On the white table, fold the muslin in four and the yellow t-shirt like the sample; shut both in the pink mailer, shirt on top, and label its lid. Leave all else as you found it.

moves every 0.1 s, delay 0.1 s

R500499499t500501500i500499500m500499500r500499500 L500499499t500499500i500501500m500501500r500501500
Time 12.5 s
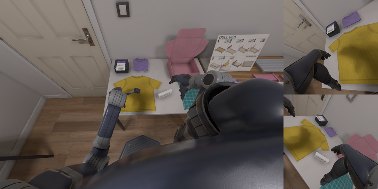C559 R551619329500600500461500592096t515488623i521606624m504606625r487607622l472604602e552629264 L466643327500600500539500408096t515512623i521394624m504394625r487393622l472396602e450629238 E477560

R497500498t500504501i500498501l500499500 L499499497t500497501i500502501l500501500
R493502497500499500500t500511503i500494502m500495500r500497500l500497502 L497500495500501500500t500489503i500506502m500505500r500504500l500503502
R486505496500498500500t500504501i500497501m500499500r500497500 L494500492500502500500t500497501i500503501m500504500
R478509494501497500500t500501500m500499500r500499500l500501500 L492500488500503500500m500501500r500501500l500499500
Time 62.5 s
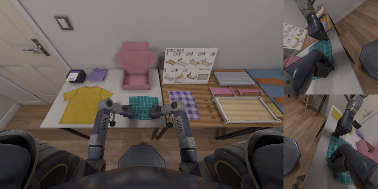C556 R521672315499600500403499522000t513544622i517551624m506545563r490542556l478542551e553631238 L478673316500600500402500483000t508448618i518457620m507455563r490457556l478458551e447631241 E500556

Lt508492497
hold
hold
R501501500 L500499499
R501499500 L500497499
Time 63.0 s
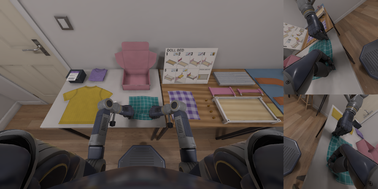C556 R521672315499600500402499522000t513543623i517551624m506545563r490543556l478542551e553631238 L478673317500600500402500483000t512446619i521458620m507455563r490457556l478458551e447631241 E500556

R501496500500500499500 L500494499
R501492499 L500491498
R500490498i504482491 L500489497500499500500t505493497
R501491497 L500490497
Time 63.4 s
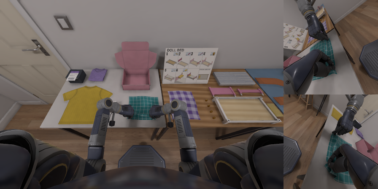C556 R522670315500600500402500522000t513544623i517552624m506545563r490543556l478542551e553631238 L478670316500600500402500482000t512446619i522458620m507455563r490457556l478458551e447631240 E500556

R501495498t502496502i499504502m500499502r500499502l501499502
Rt502500502i500500502m500499511r500497510l501497509 L500498499
Ri500498501m500499511
Rt502507498i501492497m500500507l500499505 Lt505494497l500500499
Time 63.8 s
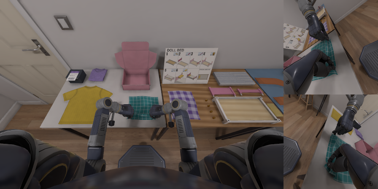C556 R522668314500600500402500522000t514541625i516554626m506543570r490540562l479539556e553631238 L478668316500600500402500482000t512446619i522458620m507455563r490457556l478458551e447631240 E500556

R499500500t503514495i503485495m500500499r500501499l500501499 L500501500t503502501i497498501m500499497r500499498l500499498
R497500500t502514495i502487495m500500497r500500498l501500498 L501501502t503509504i497491504m500500498
R496501501t502511496i501489496r500500498 L501502503t502509504m500500499r500500499l501500500
R497502502t501503498i500497498m500500501r500500501l501500500 L501504503t504510504i499492504m500502504r500502503l501502503
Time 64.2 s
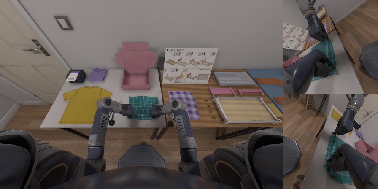C556 R521668315500600500402500522000t513542625i517551625m506544571r490540563l479539558e553631238 L478668316500600500402500482000t509449620i519454622m507454561r490456554l478457549e447631241 E500556

R498503501t502497499i500507501m500500503r500500502l500500502 L501505502t504512503i499490504m499501508r500504507l501503505
R499504500t502497500i499510502m500500503 L501506501t504513503i500490504m499502511r500504508l501503508
R500504500r500500502 L500506500m500501509r500501508
R500504499t501499500i499505500 L500505500
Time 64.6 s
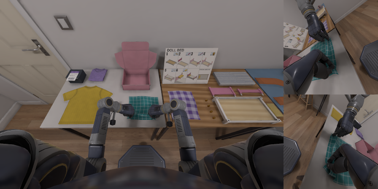C556 R521670315500600500402500522000t514538624i517553626m506544574r490540565l479539559e553631238 L478671317500600500402500482000t510458622i519448626m506457570r490461562l479461556e448631241 E500556

R500503499i499502500 L500503500i499498500l500500502
Rt500501500i499502499 Lt501501501i498498500m500500501r500500501
Ri500503500 Lt501500501i497497500
R500500500i500504500 L499502499i497497500
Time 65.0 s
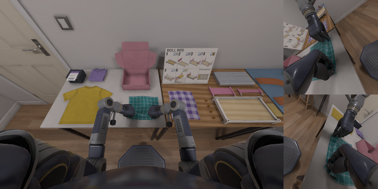C556 R521671315500600500402500522000t515537624i516552626m506544574r490540566l479539559e553631239 L478671318500600500402500482000t513463623i518446626m507457574r490460566l479461559e448631242 E500556

Ri499504500 Lt501499500
Ri499504500 L499502499t502499501i498497500
Ri499504500 Li498497500
R499499500i499506501
Ri499506501
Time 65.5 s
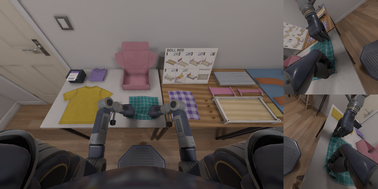C556 R521671316500600500402500522000t515538625i517552626m506544574r490540566l479539559e553631239 L478672318500600500402500482000t514461624i516444625m506457574r490460566l479461559e448631242 E500556

Ri500504500 Lt502501500
R500500499i500503500 Li498499500
Ri500503500
Ri499504500
Ri499504500 Lt502502500
R500500499i499504500 Lt501498499i499501499
R500501499i499506501 L500501499500501499500t501493498i501506498m500500498r500500498l500499499
R500502499i499506501 Lt501489497i502510497m500500497r500500497l501500497
R500502499i500504500 L500500499500500500500t502485495i503514495m500500497r500500497l501499497
